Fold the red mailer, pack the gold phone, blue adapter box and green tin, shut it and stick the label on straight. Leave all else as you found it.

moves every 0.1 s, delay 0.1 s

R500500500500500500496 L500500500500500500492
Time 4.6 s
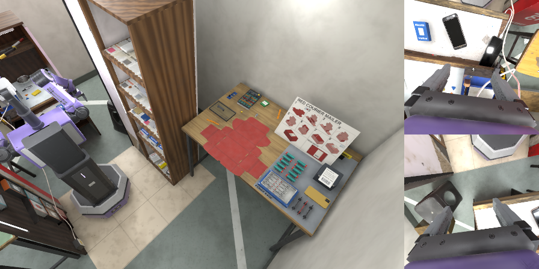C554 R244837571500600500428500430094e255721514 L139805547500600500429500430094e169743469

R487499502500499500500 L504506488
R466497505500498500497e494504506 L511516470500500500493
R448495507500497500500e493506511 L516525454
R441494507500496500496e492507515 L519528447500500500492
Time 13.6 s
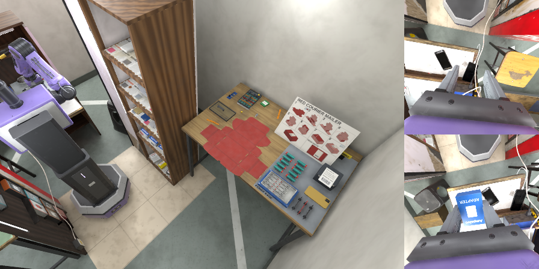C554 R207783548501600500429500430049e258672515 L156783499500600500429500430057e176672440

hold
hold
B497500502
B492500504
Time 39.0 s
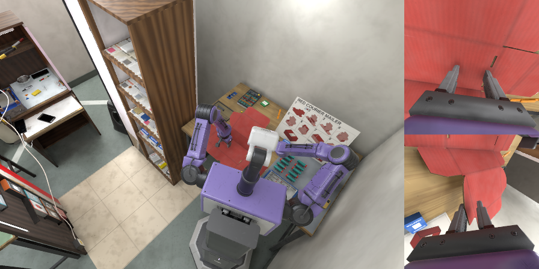C554 R599792451477559577423441522026e646700362 L541824461515598515429500570056e504698422

R503493491
R505490486 L501509502
R506487484
R506488484
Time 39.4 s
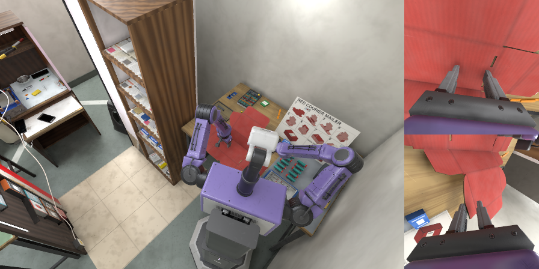C554 R601788446477559578423441522026e649696356 L541824461514598515429500570056e505698422

R503492490 L500509502
hold
hold
hold
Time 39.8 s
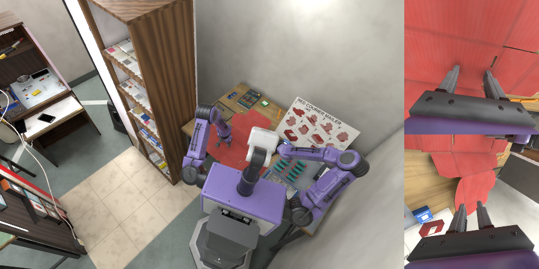C554 R601786443477559578423440522026e649694353 L541824461515598515429500570056e505698423

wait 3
R500502503
R500502504
R500502504
hold
hold
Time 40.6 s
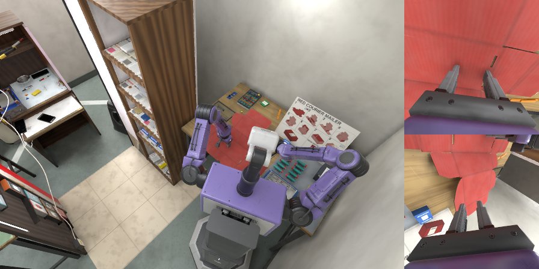C554 R601786443477559577423441522026e649694353 L541824461515598515429500570056e505698422

R489506502489503499506 L498501500
R478511502479506498511 L496494499501500499500
R469512501472509498500 L493486497
R467510499473509498500 L491481497502500498500
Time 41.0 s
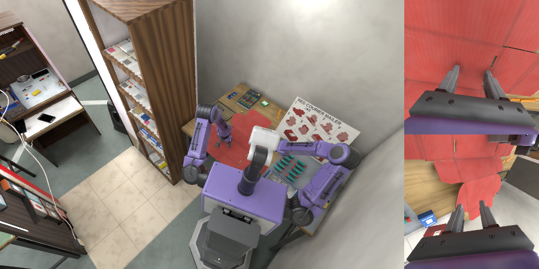C554 R597789444481571568423446535037e638688357 L541823461515598515429500570057e504697422

R478505497482507499500 L494484496
R490502497491503499500
R501502499
Re502501501
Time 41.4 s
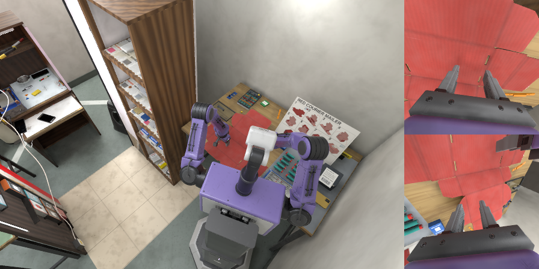C554 R590790443486584553426456551037e607680362 L538818460516597517429500570057e501692419

hold
hold
hold
Re504500500
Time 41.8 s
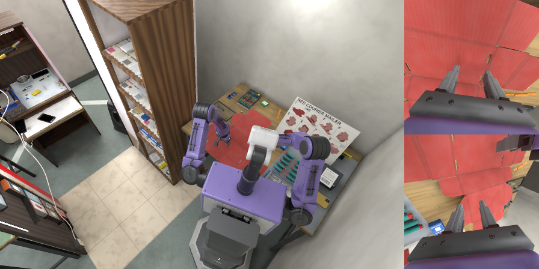C554 R590791443486584553426456551037e608680362 L539818460516597516429500571057e501692419

hold
R498502500497501500505e504502502 L500498500
R487505499488504499500e498506508 L497492498501501499500
R477510499481506498500 L489487493502504498484
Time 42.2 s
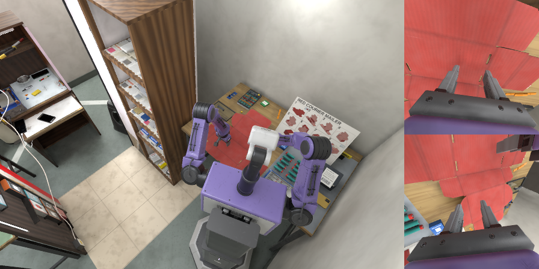C554 R589791443486585550426457552042e609680362 L539818460516597517429500571057e501692419

R473518501479506497500 L475489484505512496500
R473525502480504496500 L463495475507521494473
R475530504482502496500 L457500468509526493500
R475530504483502496500e486535530 L456501466509527492485
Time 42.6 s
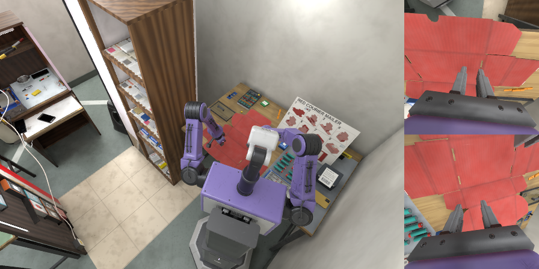C554 R580798444493596528428475565042e605686369 L529814454525595519442498582025e492688416

R476530504484502496500e492539530 L456501465509527492500
R477530504484501496500e497545530 L459502466508527492491
R480531504486501496500e500547527 L465507468507524494500
R484534503489501497500e502547523 L474516471506519495500
